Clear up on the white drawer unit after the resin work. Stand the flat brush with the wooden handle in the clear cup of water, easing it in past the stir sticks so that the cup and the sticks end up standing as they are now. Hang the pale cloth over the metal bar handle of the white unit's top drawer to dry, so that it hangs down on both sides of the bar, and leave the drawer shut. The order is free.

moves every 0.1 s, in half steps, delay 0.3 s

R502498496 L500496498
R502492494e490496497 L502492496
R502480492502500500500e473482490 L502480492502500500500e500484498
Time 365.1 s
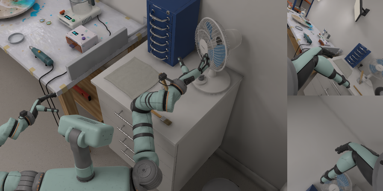C550 R540701464509487599597479488081t513490603i518589604m503590605e489770461 L396760461595514529530494405081t513510603i518411604m503411605e303780391

R503466488e465468482 L501466490e500470494
R501456488e463462476 L500456492e501450488
R501450490e466456474 L500446492e503436484
R502446496e470452474 L500442494e503432486
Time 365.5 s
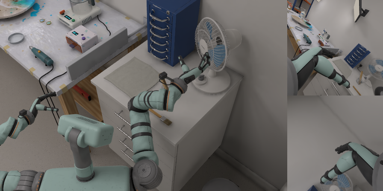C550 R540698464509486599597479488081t513490603i518589604m503590605e486767460 L396757461595514529530495405081t513510603i518411604m503411605e303778391

R504450500e475458476 L500450500e503434486
R504456502e481462479 L500454500e503436484
R502462500e485470481 L502460498e503444488
R502462498e485470481 L502460498e503446490
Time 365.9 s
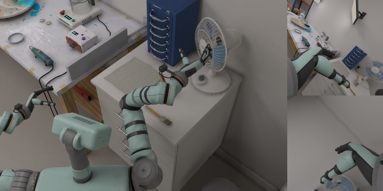C550 R540686462509486599597479488081t513490603i518589604m503590605e479755453 L396745460595514529530495405081t513510603i518411604m503411605e304766388

R502458498e485466481 L500458498e503448490
R502462498e487470483 L500462498e502458494
R502466498e489474485 L500466498e502466500
R504464500e489468483 L500462498e502468502
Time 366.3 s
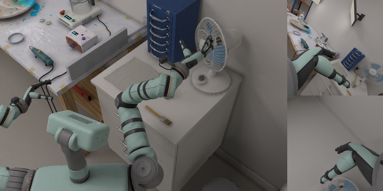C550 R540676462509486599597479488081t513490603i518589604m503590605e474744448 L396735460595514529530495405081t513510603i518411604m503411605e304750384

R502464502e487468481 L502460498e502470504
R502460500e485464481 L502460498e502474508
R504458500e485458479 L502458500e504474508
R502464502e485464481 L502464500e504476508
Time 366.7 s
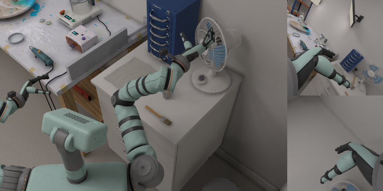C550 R540669463509486599597479488081t513490603i518589604m503590605e472738445 L396728460595514529530495405081t513510603i518411604m503411605e304744384

R502476504e483474483 L502474500e504484504
R504488502498500500500e485482487 L500486502e502496508
R504496502e490492493 L502496502498500500500e500504508
R502498500 Le502504506
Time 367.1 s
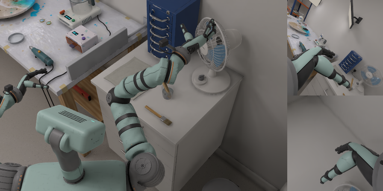C550 R539661464509486599597479488081t513490603i518589604m503590605e468728439 L396720461595514529530495405081t513510603i518411604m503411605e305737385

L502494498
hold
hold
R502494494
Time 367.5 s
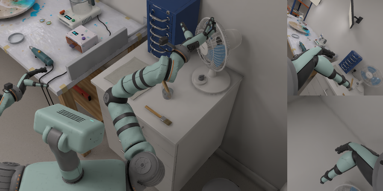C550 R539661464509487599597479488081t513490603i518589604m503590605e466727438 L396720462595514529530494405081t513510603i518411604m503411605e305738386

R500488494502502494500
R496474494503506482500e523522513
R486462493504510468500e541538520
R470452498503514454500e555546521
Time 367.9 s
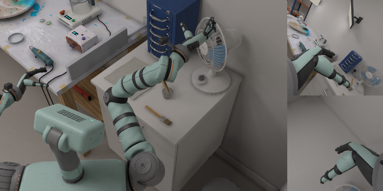C550 R539660464509487599597478488081t513490603i518589604m503590605e466727438 L396720461595514529530494405081t513510603i518411604m503411605e305738386

R447450509499514442500e569560522
R414460527496512428500e583576519
R378486555491508415500e596590510
R348530589480502407500e608600499
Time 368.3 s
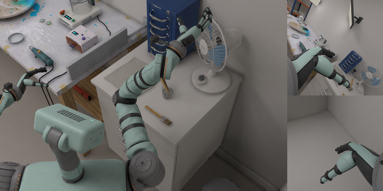C550 R534652464514483598585452480081t513490603i518589604m503590605e474733442 L396720462595514529530494405081t513510603i518411604m503411605e305738386

R326594622468494400500e617606483
R317674647456484399500e622608463
R322756658441466408500e623594449
R343820649420440439500e618566445
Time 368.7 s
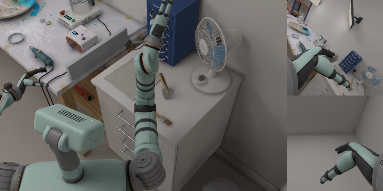C550 R504654480509487599537408485081t513490603i518589604m503590605e494751444 L396720461595514529530494405081t513510603i518411604m503411605e305738386

R389836618401432482500e599530454
R445810577393446518500e582502465
R497768542396468536500e570488472
R537730518403490542500e562484476
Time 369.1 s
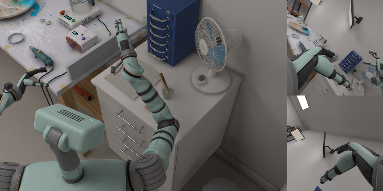C550 R464725516477546586478412542081t513490603i518589604m503590605e522773432 L396720462595514529530494405081t513510603i518411604m503411605e305737386

R560692504415506541500e551484477
R568650496430514536500e539486482
R567610492446518529500e529488486
R553574493463516520500e519492489
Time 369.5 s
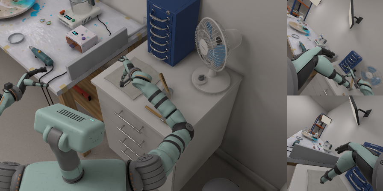C550 R466775520451578540490450586081t513490603i518589604m503590605e533773427 L396720461595514529530494405081t513510603i518411604m503411605e305737386

R530538496479510511500e508494496
R512512497492504504500
hold
hold
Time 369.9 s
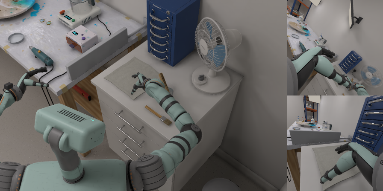C550 R478797519439577518508483598081t513490603i518589604m503590605e540771424 L396719461595514529530494405081t513510603i518411604m503411605e305737386

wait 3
R500496496
R500494496
R500494496
hold
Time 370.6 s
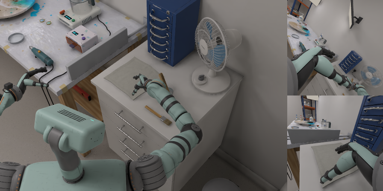C550 R479798519438577517509485599081t513490603i518589604m503590605e540770423 L396719461595514529530494405081t513510603i518411604m503411605e305738386

hold
R500504498t500501500i500499500m500499500
R498514500t500506501i500494501m500493500
R498518500t500511501i500489501m500488500
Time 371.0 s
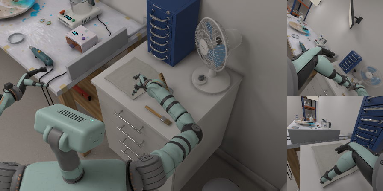C550 R479798518439577517509485599081t513490603i518589604m503590605e541770423 L396719461595514529530494405081t513510603i518411604m503411605e305738386

R498518500t500515501i500486501m500488500
R498518500t500513500i500488500m500488500
R500516500t500511500i500490500m500489500
R500516500t500509500i500495500m500496500
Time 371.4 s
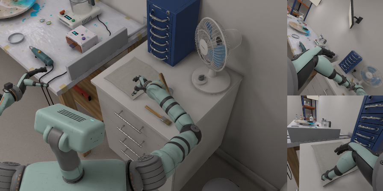C550 R478802519438577517509485599066t513500605i518578606m503579605e539772423 L396719461595514529530494405081t513510603i518411604m503411605e305738386

R498518500t500503500i500499500m500499500
R498518500t500502500i500499500m500499500
R498518498t501514498i500490499m500494499
R500520498t499500500i500498500m500498500
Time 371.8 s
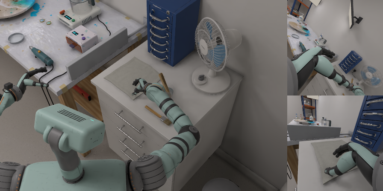C550 R478806519438577517509485599047t513511605i518569606m504571605e538774423 L396719461595514529530494405081t513510603i518411604m503411605e305738386

R500520498t500497500m500498500
R500512498
hold
hold
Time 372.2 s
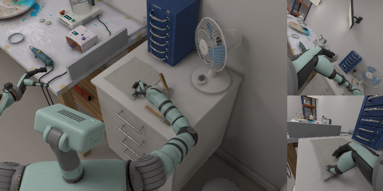C550 R478811520438577517509485599037t513516604i518565605m504568605e537776423 L396719461595514529530494405081t513510603i518411604m503411605e305738386

Rt499502500i500497500m500497500
Rt499504500i500495500m500495500
Rt499504500i500495500
Rt499504500i500494500m500495500
R500498498t499504500i500494500m500495500
Rt499504500i500494500m500495500
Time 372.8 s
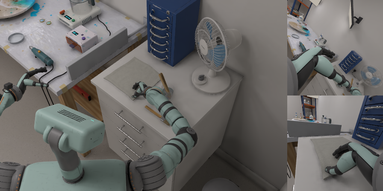C550 R478812520438577517509485599037t514514604i518564606m504564605e536777423 L396719461595514529530494405081t513510603i518411604m503411605e305738386

Rt499504500i500494500m500495500
Rt499504500i500494500m500495500
Rt499504500i500494500m500495500
Rt499504500i500494500m500495500
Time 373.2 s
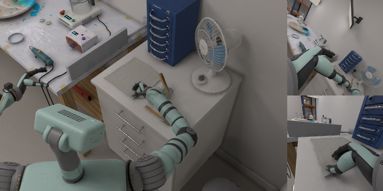C550 R478812520438577517509485599027t514519605i518557606m504559605e536777423 L396719461595514529530494405081t513510603i518411604m503411605e305738386

Rt499505500i500494500m500495500
Rt499505500i500494500m500495500
Rt499505500i500493500m500494500
Rt500505500i500493499m500494500
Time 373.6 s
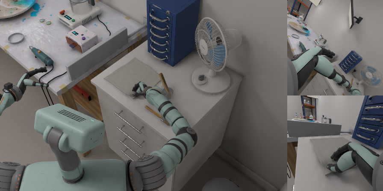C550 R478812520438577517509485599017t513523605i518550606m504554605e536777423 L396719461595514529530494405081t513510603i518411604m503411605e305738386

Rt500505500i500493499m500494500
Rt500506499i500494498m500494499
Rt500507499m500494499
Rt500503499i500498499m500494499
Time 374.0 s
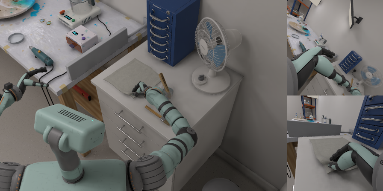C550 R478812520438577517509485598005t513528605i518543606m504548606e536777423 L396719461595514529530494405081t513510603i518411604m503411605e305738386

Rm500494499
Rt501512496i499493497m500497498
Rt503526490i497486493m500494496
Rt505538481i496479487m500490493
Rt505537479i496481488m501488493
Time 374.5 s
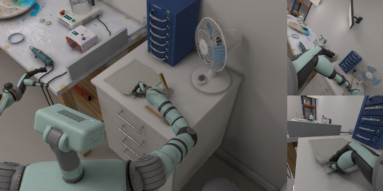C550 R478812520438577517509485598002t512527605i518539605m504543606e536777423 L396719461595514529530494405081t513510603i518411604m503411605e305738386

R500494498
R500484498
R500464498
R498442496
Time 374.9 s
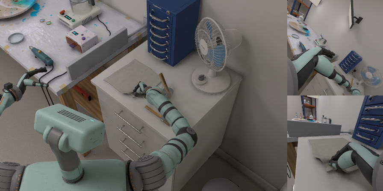C550 R478812520438577517509485599000t512532604i517534602m504544605e536777423 L396719461595514529530494405081t513510603i518411604m503411605e305738386

R494422492
R491408487500498502500
R487404483
R485402483500498502500
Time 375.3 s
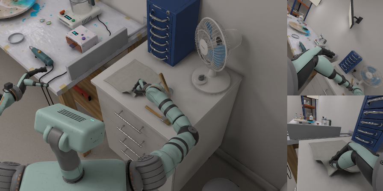C550 R478805520439577517509485598000t510533604i517532602m501544605e538774424 L396719462595514529530494405081t513510603i518411604m503411605e305738386

R487400483500496504500
R487400483
R485402481
R485404479500496502500
